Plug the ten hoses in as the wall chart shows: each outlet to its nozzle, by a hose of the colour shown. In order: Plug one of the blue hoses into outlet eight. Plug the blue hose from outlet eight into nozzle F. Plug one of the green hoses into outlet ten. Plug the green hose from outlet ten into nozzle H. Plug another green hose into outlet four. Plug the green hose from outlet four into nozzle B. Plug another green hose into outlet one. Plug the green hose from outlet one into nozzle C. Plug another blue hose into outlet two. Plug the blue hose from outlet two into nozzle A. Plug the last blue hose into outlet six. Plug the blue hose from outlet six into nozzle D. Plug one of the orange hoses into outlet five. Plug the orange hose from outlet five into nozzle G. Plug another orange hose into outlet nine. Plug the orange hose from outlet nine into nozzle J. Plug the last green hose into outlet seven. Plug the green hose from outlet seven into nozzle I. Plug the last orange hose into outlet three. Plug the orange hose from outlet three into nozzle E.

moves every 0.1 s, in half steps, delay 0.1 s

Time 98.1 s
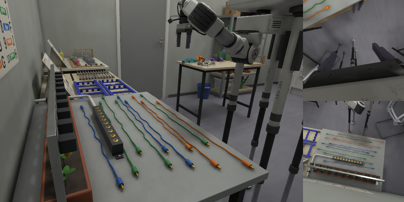C520 R546522545500600500469500595110e550487458

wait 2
R503502503503500499500
R509504506506498496500
R513504510510496491500e504506491
R518504514514496486500e505508487
R523506518517494483500e507510483
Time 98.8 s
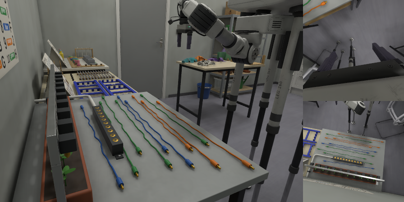C520 R548523546504600505467497594110e550488457

R530504523521492480500e506516481
R534502529527490476500e507520477
R539496533531488471500e508524473
R540488535534486468500e511530468
R543478539536482465500e513530467
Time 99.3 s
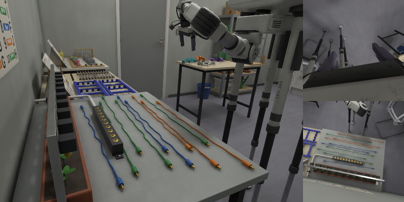C520 R555523552519595524459486590110e552492452

R542466540540478460500e517534464
R538454541543476457500e520536461
R531440540544472453500e523538458
R521428539546468449500e525542458
R508414533548464444500e528548457
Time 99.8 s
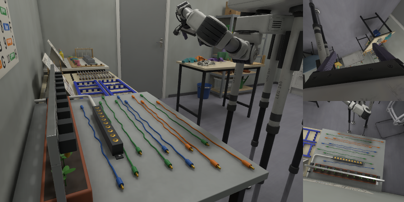C520 R566512564541566563433475570110e556499443

R493402523550462440500e533550455
R476394512551460436500e537552455
R457390500552456434500e541554456
R435392485551454430500e542558459
R414396466551452426500e546560460
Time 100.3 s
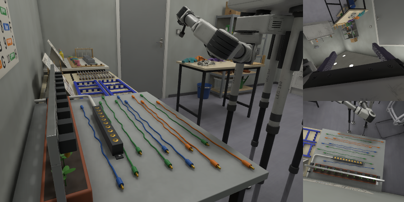C520 R562490568536516592408492537110e565511432

R397410446548450422500
R382428428547450420500
R369450412546450411500
R355482404545454397500
R344516404542460388500e545518479
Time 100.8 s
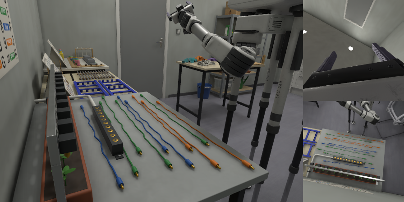C520 R533468551479464591418557504110e577525423

R348552405541466381500e537512482
R362586404540468378500e534512484
R386616403539468380500e536508486
R412638403536466381500e536508486
R439650405536466383500e535502488
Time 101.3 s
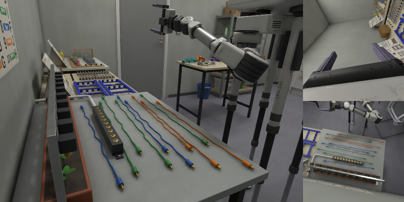C520 R499487526426487566502598521110e588528419

R462642407533466390500e530494490
R475608411527470405500e520486493
R485570414523476421500e510486497
R495542425521482431500e505482498
R509528435521488435500e503484499
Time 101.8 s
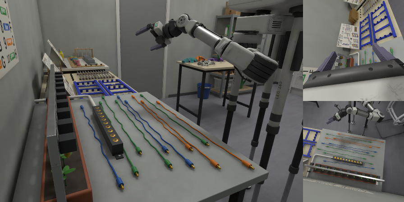C520 R491515504423539550563557553110e594528417

R521520426520490439500e510484497
R521518371514480443500e541478488
R520520303503466454500e574470482
R526522265494456465500
R545522268492456471500
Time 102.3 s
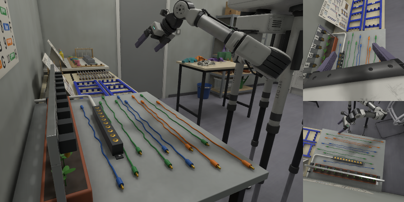C520 R495520477438564545570519569110e602524415

R561520286493458474500e599462494
R575514306494462476500e595454499
R586510326496464477500e587460504
R590508349497468480500e571478506
R590506370499472480500e565480509
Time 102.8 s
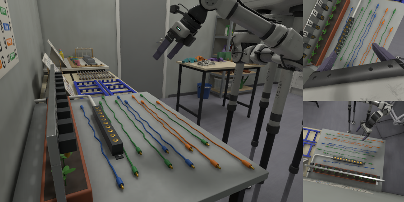C520 R514524421444580520543507590110e625517413

R589504389500476483500e558482510
R584502408501478486500e549480511
R573502424503482488500e545488511
R562500441502486490500e535488510
R550498455501488492500e527488508
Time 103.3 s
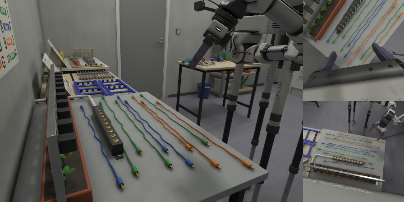C520 R535525396452587512526501597110e639513416

R538500470500490494500e519494506
R522500483e511494504
R509500493
hold
hold
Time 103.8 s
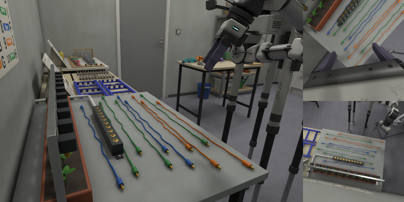C520 R542525391454588510521500598110e644511417

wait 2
B506500503
B519500510
B536499518
B550499525
B559499529
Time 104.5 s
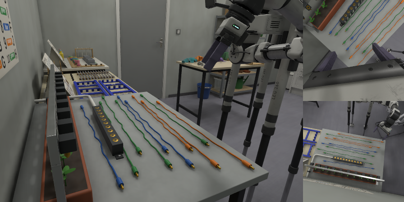C520 R539524386454588508518500598110e640511414

B561500531
B558500530
B550500525
B537499519
R502498501 B521499511
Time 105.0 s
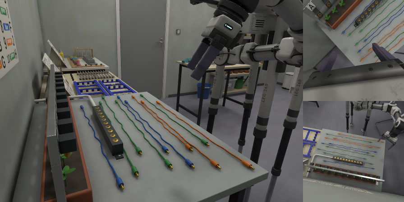C520 R526525363453588504508500600110e623511402

hold
hold
hold
hold
hold
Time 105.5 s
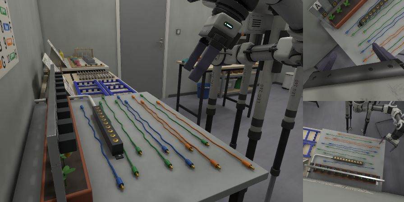C520 R524525359453588503506500600110e621511400

hold
hold
E498507
E491524
E485542
E484546
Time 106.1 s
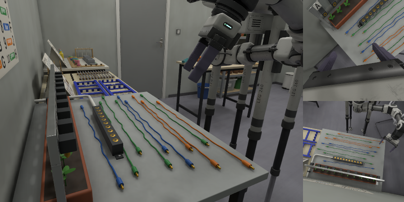C520 R524525359453588503506500600110e621511400

hold
hold
hold
hold
hold
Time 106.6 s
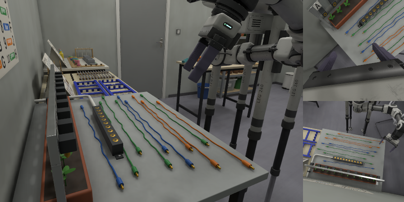C520 R524525359453588503506500600110e621511400

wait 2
R481508520500506500460
R462518541500510500460
R435530568502518501460e477516488
R423538584501522503460e470520485
R413542595501524503460e460524482
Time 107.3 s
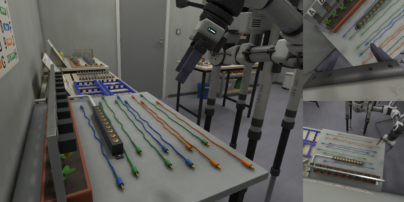C520 R519527364453588505511500599099e618513398

R410542596501524503460e447520481
R409544598504526502460e436522480
R409542598503526504460e436520482
R409542598503526504466e430522483
R409542598501526503500e422516486
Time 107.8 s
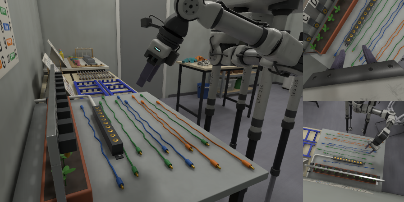C520 R494539390454587518534499594046e604518393

R410542596501526503500e414520489
R412542597501524503500e410516493
R412542597503524504500e405520498
R411542599503524504500e401520502
R410542596503526504500e397520509
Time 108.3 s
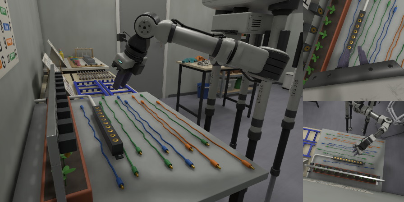C520 R471549415457586529554499584027e582522391

R410542596501526503500
R410542596501526503500
R412540597501524503500e393522532
R412542597503524504500e394516539
R412542597503524504500e394518548
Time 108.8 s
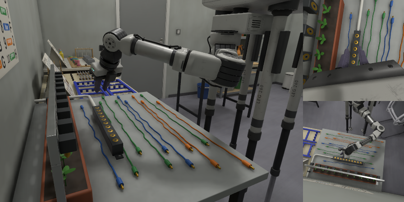C520 R450559437463585538570499571027e555528396

R410544596503524504500e391522558
R411542594501524503500e394516566
R416550588500522504500e403524570
R423556578500520504500e416524570
R446556551501512503500
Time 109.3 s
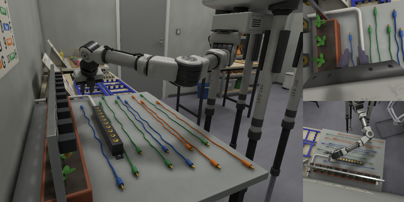C520 R426572464472584547585499552027e528533411

R467548526
R486530506
R493514501
hold
hold
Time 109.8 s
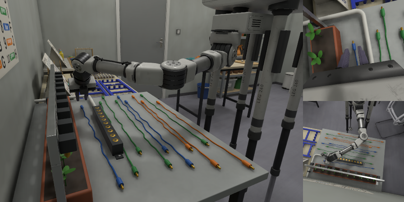C520 R418582471474583549588500548027e520537419

R500500500
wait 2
R496520507
R493540514
R492550516
R492544512
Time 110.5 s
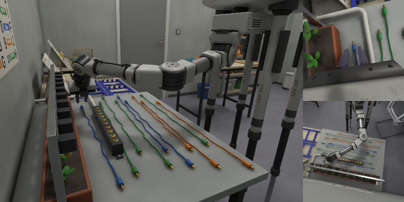C520 R417586472473583549588500548027e519539420

R495536511
R496530509e496508507
R498518504
R500506500
R500504500
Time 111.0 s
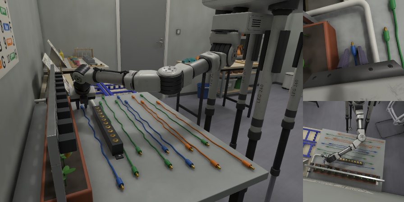C520 R416594475473583549588500548026e518543423

R500504500500502500474
hold
hold
hold
hold
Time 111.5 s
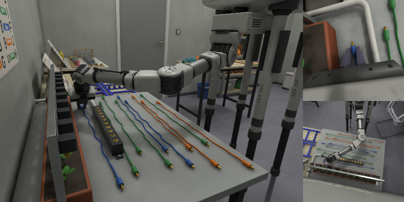C520 R416594475473583549588501547017e518543423

hold
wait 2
R504478496
R510450489498500499500
R520420478482508500500
R532412471461518498500e498410486
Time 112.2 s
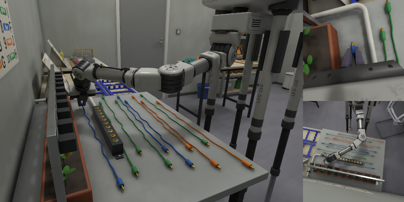C520 R417590474474583549588500547013e519541421

R547430463436528498500e493384492
R559456453419534496500
R567478446409540495500
R571486442406540496500e501404512
R572488440406540496500e503406517
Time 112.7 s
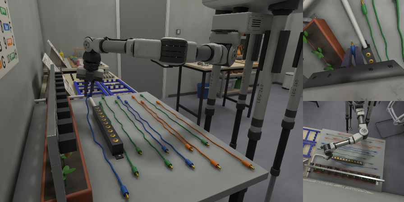C520 R430575462482598496597519514012e519517420

R572484440406540496500e505410521
R570482443409540495500e501418530
R564482447411538496500
R547494445426530497500
R529512445445522498500
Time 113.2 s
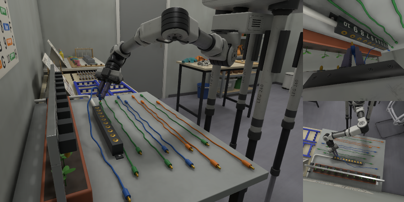C520 R446571449473574438595511471012e520495425

R509528451468512497500
R494534462
R490526475496502500500
R495514487
hold
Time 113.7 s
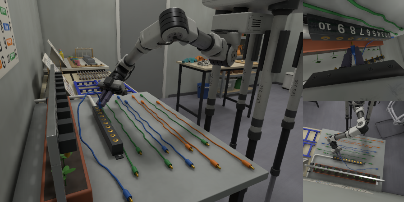C520 R449576439467556424592500460012e519496426

hold
hold
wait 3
R499504502
R498508504498500499500
R498514504
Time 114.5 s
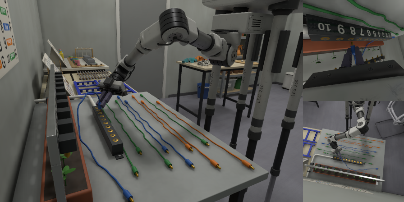C520 R448577438466556424591500459012e519496425

R499518502
R500520500
R500518500
R500520500
R500520500
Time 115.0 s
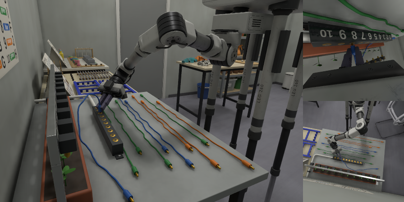C520 R448580439466554423591499459012e517499426

R500520500
R501524498
R501524498
hold
R500518500
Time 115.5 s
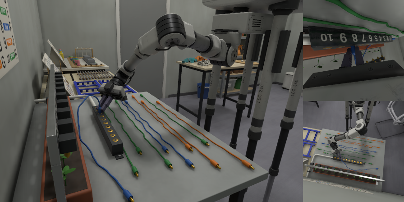C520 R448582439466554423591500459012e516501427

R500520500
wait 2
R500502500503500499500
R500502500504500497510
R502502501504500497509
hold
